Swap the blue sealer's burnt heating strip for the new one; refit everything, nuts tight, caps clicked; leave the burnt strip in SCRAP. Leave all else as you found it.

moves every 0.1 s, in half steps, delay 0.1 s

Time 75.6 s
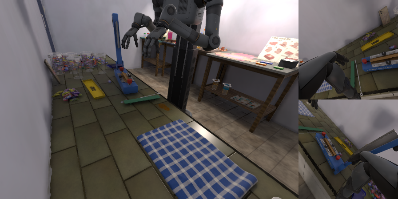C530 R466547534500600501433500425096t517487622i529606624m506607625r482607621e525527625 L504540452499600501567500575096t517513622i529394623m506393625r482393621e602528489

hold
Rm500498500
Rm500481499r501490501
Rm500456486r504458495
Ri500499500m500445464r505437468
Rm500458457r504448448
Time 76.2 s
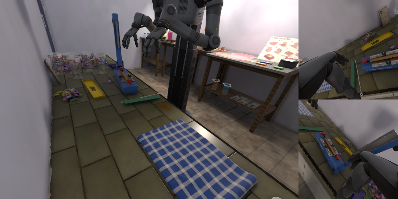C530 R466547534500600501433500425080t517487622i529606624m506563610r486564614e525527625 L504540452499600501567500575096t517513622i529394623m506393625r482393621e602528489

Rm500481469r501476454
hold
Rm500499494r500500493
Rm500500495r500501497
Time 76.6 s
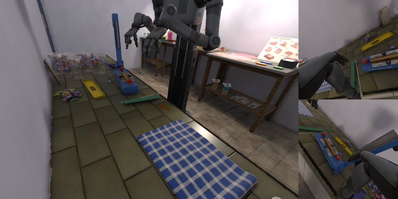C530 R466547534500600501433500425071t517487622i529605624m506544579r487540568e525527625 L504540452499600501567500575096t517513622i529394623m506393625r482393621e602528489

Lt507496501i500497499m500499500
Lt537474501i501488494m500491498r500496499
Lt558444488i503473483m500475493r499487495
Lt551419468i504468476m500467487r497473485
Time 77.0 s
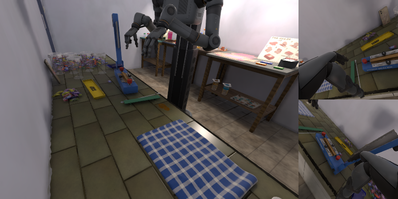C530 R466547534500600501433500425071t517487622i529605624m506544575r487541567e525527625 L504540452499600501567500575095t540499624i530388621m506387624r482391620e602528489

Lt512412454i503476481m500470484r497470480
Lt483435462m500479484
Lt481468482i501495494m500491492
Lt488491497i500499499m500499498r500497497
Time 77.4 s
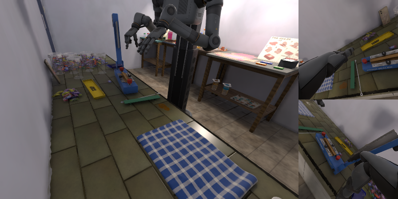C530 R466547534500600501433500425071t517487622i529605624m506544575r487541567e525527625 L504540452499600501567500575029t565401576i533361601m506350604r478359600e602528489

Lt496508507i497522517m500527517r501510508
Lt491521512i494556527m500572516r505550521
Lt481535511i492579521m500597481r508590500
Lt469543501i493568506m500575455r507585461
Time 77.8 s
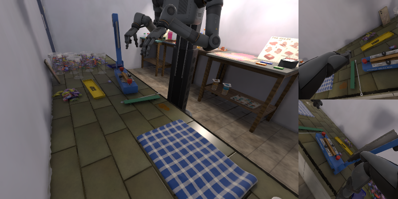C530 R466547534500600501433500425071t517487622i529605624m506544575r487541567e525527625 L504540452499600501567500575000t557412585i529397625m506402624r482390618e602528489

Lt470537494m500533456r503549447
Lt481521494
Lt489510494i500501499
Lt492505495i500496501m500500498
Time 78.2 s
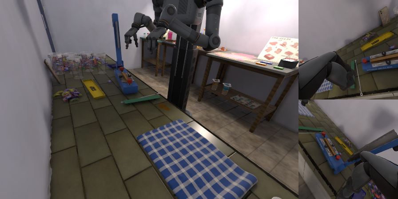C530 R466547534500600501433500425071t517487622i529605624m506544575r487541567e525527625 L504540452499600501567500575000t535452587i523461621m506456576r487459568e602528489

Lt492504496i501494502
L500502500t493504496i501491504
Re499508496 L500506500t493504496i501489505e500506500
Re516518481 L500510500t493505496e500510500
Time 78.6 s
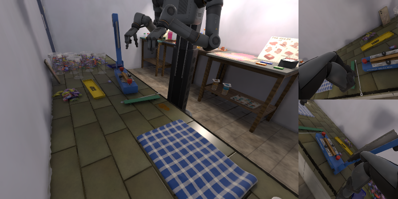C530 R466547534500600501433500425071t517487622i529605624m506544575r487541567e525527625 L504541452499600501567500575000t534455586i523465619m506456575r487459567e602528489

R500498500e543524457 L500510500t494505496i501488504e500512500
Re558522445 L500508500t494505496i501487505e500510500
Re552516447 L502508499t495505496i501486506e500508500
R500500500e539510457 L502506499t495506496i501483508e500506500
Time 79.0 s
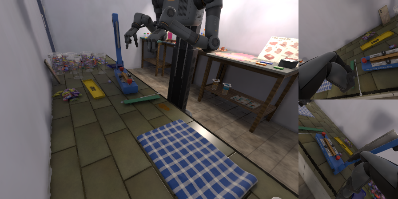C530 R466547534500600501433500425071t517487622i529605624m506544575r487541567e535532615 L504543452499600501567500575000t535455586i522471614m506456575r487459567e602531489

Re524506473 L500504500t495506495i501484508e500504500
Lt495506496i501483508
Lt498501497
Lt498500499i500497502
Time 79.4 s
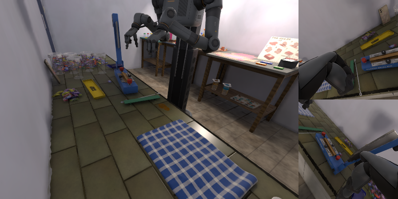C530 R466547534500600501433501425071t517487622i529605624m506544575r487541567e538533611 L504543452499600501567500575000t530459582i523454622m506456575r487459567e602532489

Lt498499499i500499501
Lt498499499
R500502496t500504501i499491501 L497504499499502503500t498499499i500502499
R502504482t500509502i499486502e478506504 L492514497497510508500t498499499
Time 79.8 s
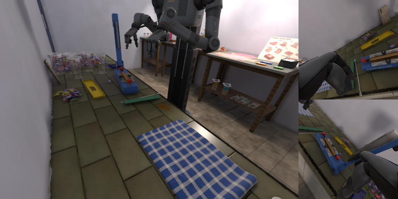C530 R466547534500600501433501425069t517488622i529603624m506544575r487541567e538533611 L504544452498600500567501574000t528459581i524453623m506456575r487459567e602532489

R503510460500498500500t500511501i499485501e452510508 L486530491494522517500t497498499i500502500
R506518433t500512500i499487500e422514505 L474548483490536530500
R507524409500496500500t500512500i499489500e400514492 L465564477487548537500t498499499
R506530392t500512500i499488500e392512472 L460574475485554543500i500499500
